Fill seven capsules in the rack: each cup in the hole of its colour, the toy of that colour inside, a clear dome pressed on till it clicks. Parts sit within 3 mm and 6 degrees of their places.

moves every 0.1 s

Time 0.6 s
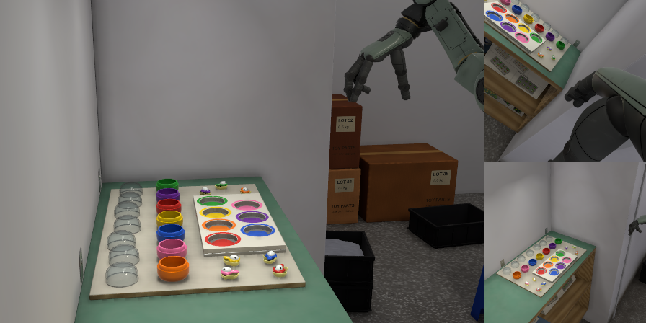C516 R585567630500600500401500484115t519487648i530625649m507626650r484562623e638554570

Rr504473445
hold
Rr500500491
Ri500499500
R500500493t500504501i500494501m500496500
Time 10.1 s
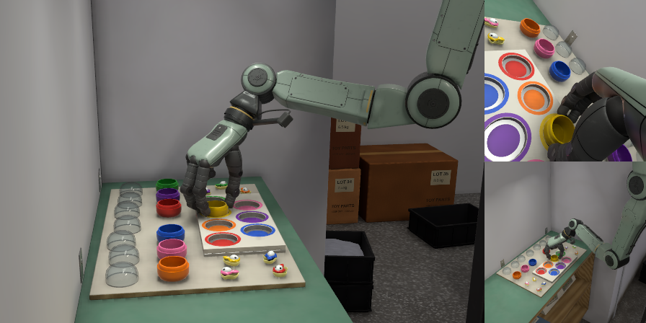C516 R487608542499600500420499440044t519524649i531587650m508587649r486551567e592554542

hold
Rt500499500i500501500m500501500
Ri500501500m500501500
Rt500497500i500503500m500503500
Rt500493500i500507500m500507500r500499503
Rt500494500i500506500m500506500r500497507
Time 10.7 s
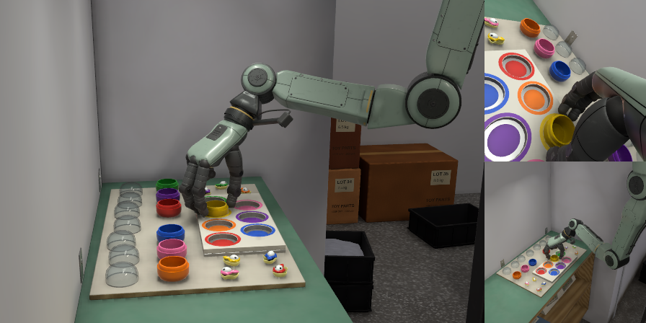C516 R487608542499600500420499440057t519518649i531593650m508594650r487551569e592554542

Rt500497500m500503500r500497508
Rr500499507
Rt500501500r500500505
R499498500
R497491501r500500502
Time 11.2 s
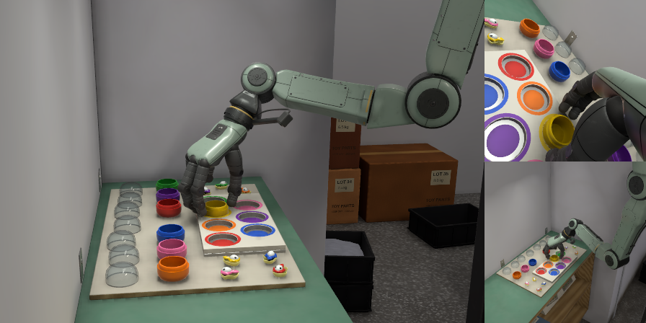C516 R487607542499600500420499440059t519517649i531595650m508595650r487548579e592554542

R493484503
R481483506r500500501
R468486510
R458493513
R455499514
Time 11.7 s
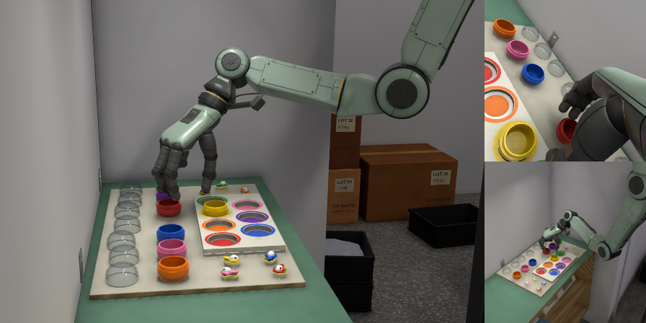C516 R472601547500600500420500440059t519517649i531595650m508595650r487548580e578550546

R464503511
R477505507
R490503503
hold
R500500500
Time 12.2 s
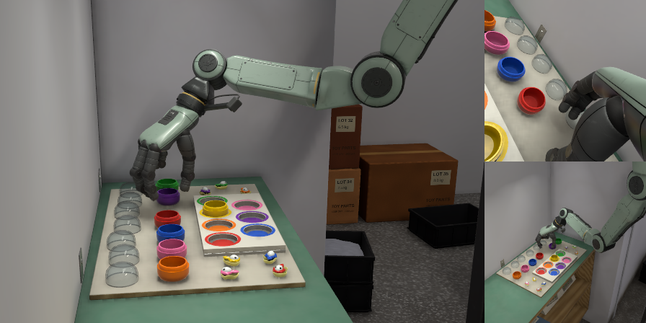C516 R463602549499600500420500440059t519517649i531595650m508595650r487548580e567546549

hold
R500501499
R501500492
R501500483
R502500473
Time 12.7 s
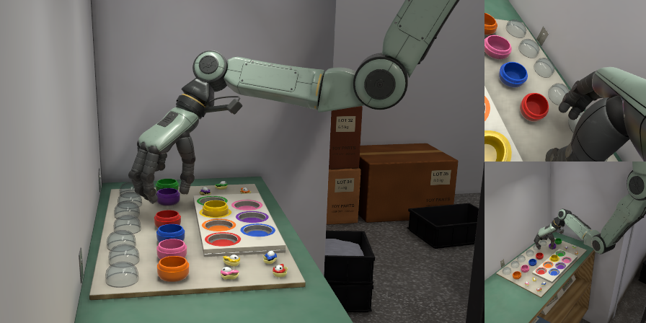C516 R463602546499600500420499440059t519517649i531595650m508595650r487548580e568546548

R503500466
R503500470
R502500478
R501500489499501500500
hold
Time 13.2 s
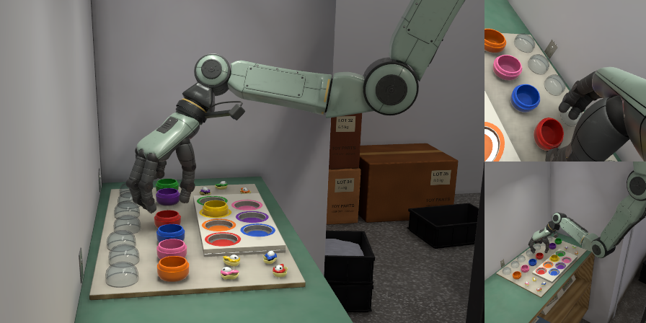C516 R464602532499600500420499441059t519517649i531595650m508595650r487548580e571548543

hold
R500500500
R500501499
R501508497
R502515495
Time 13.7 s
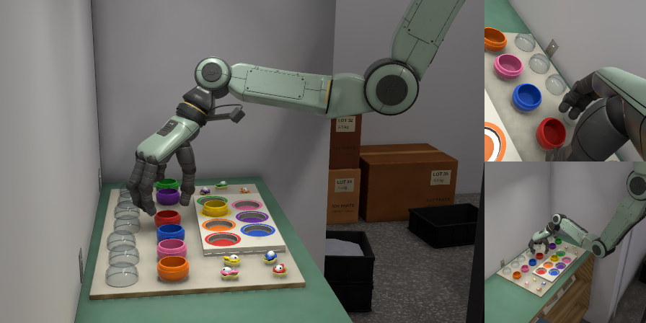C516 R464605532499600500420499441059t519517649i531595650m508595650r487548580e571548543

R501516496
R500513499500499500500
R500507500
R500502500500500500500
hold
R501500500
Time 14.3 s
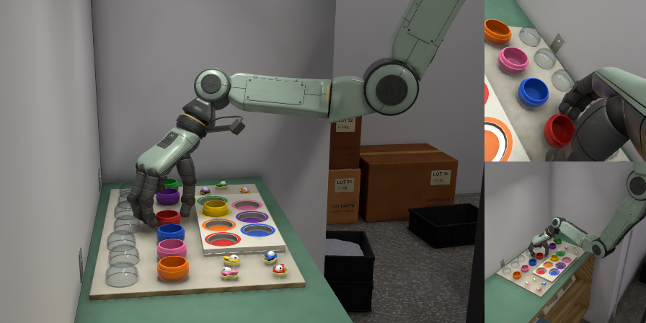C516 R464609531500600500420500440059t519517649i531595650m508595650r487548580e571548542

Rt500502500i500498500m500499500
Rt500505500i500495500m500495500
hold
Rt500505500i500495500m500495500
Rt500504500i500495500m500495500
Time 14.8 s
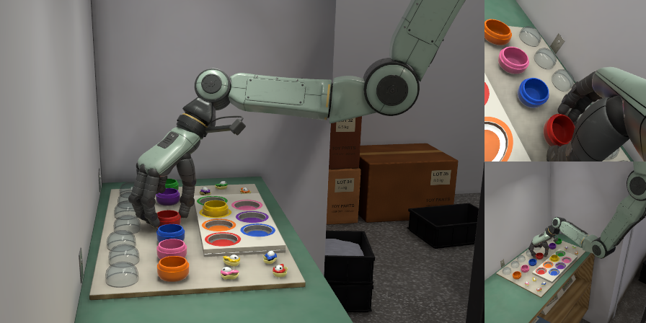C516 R465609531500600500420500440049t519522649i531590650m508590650r487548580e571548542

Rt500504500i500495500m500495500
Rt500499500i499500500m500495500
Rt501504499i499499500m500499500
Rt501509498i499497499m500498499r500500497
Rt501515497i500494499m500497498r500500496
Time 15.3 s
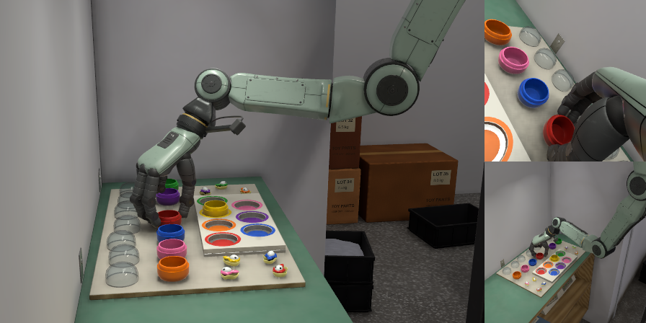C516 R465609531500600500420500440045t520523649i530588650m508587650r487548579e571548542

R500499499m500495498
R502492498i500493499m500494498r500500497
R506485495i499492499r500500497
R515484487r500500497
R525487479i499493499r500501497
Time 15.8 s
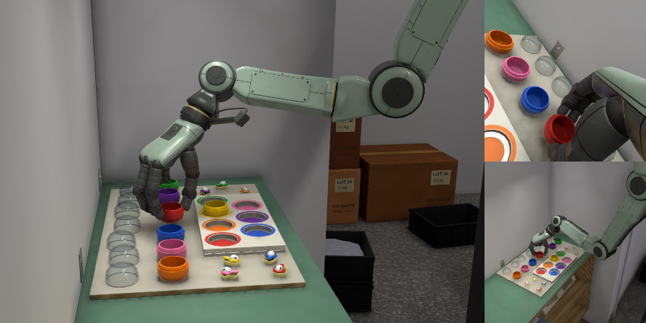C516 R466605529499600500420499440043t519525648i531587650m509587649r487549574e575550541

R532491473r500501497
R535496469
R536501468r500501497
R535505470
R528510477
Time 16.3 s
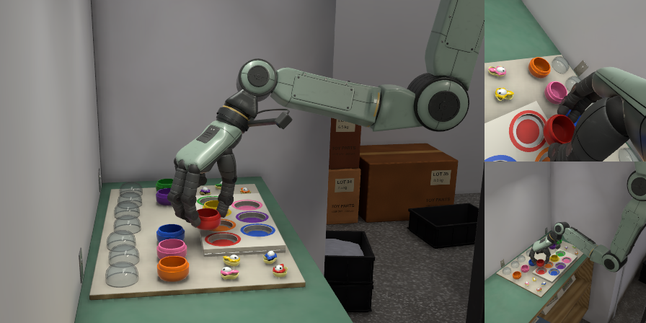C516 R485602514499600500420499440043t519525648i531587650m509587649r486550569e594555537

R520513483r500502498
R511512491
R504509496
R500505499
hold
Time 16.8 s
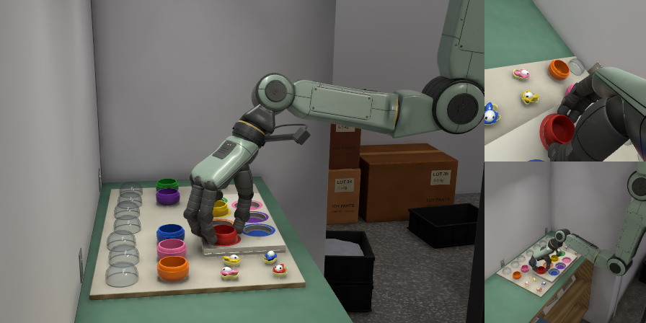C516 R493608507500600500420500440043t519525648i531587650m509587649r486552567e600555536

hold
hold
Rt500506499i500496499m500497499
Rt501500500i500499500m500499500
Rt500499500i500501500m500501500
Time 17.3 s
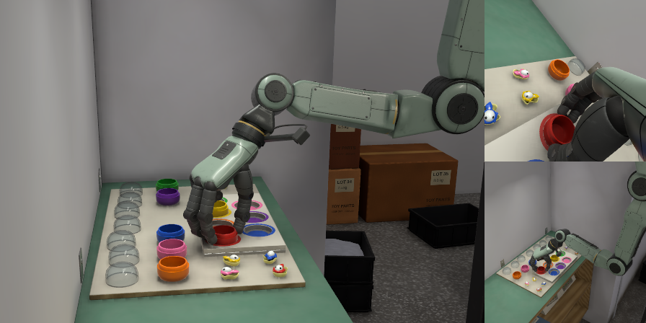C516 R492608507500600500420500440045t520523648i531588650m509587649r486552567e600555536

hold
Rt499500500i500501500m500502500
Rt500499500i500501500
Rt500496500i500506500m500505500r500500501
Rt500494500i500507500m500506500r500498505
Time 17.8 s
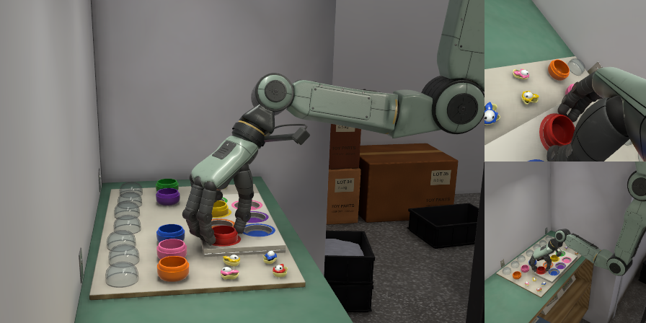C516 R492608507500600500420500440052t519520648i531592650m509591649r486552568e600555536

Ri500505500r500496508
Rt500498500r500497508
Rr500499506
Rr500500505
hold
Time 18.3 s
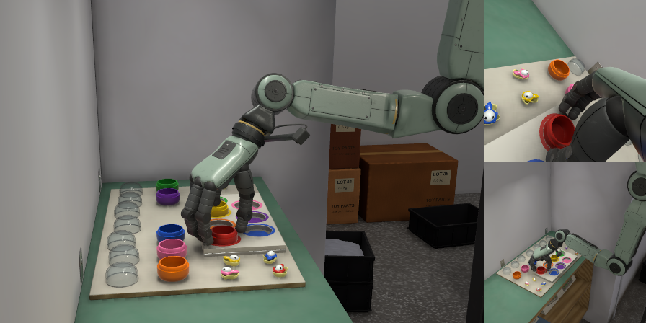C516 R492608507500600500420500440059t519517648i531596650m509595649r487549579e600555536

hold
R500494499
R499485498
R494480492
R488481483
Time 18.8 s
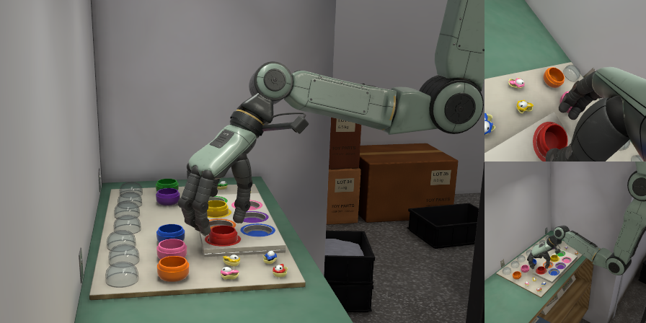C516 R491601505499600500420499440059t519517648i531596650m509595649r487549579e598555536

R481487472
R474494462
R470498456
R471501456
R476504464
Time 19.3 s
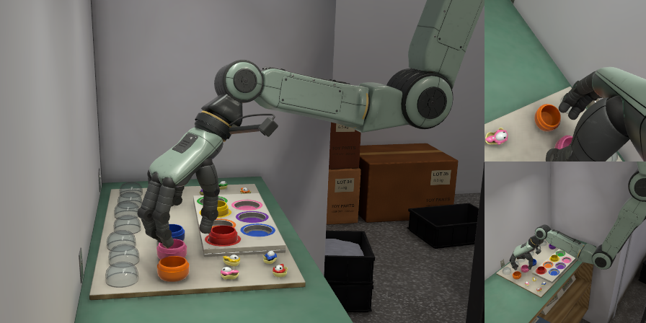C516 R476599483500600500420501440059t519517648i531596650m509595649r487549579e581552530

R484508475
R492509487
R497505496
hold
hold
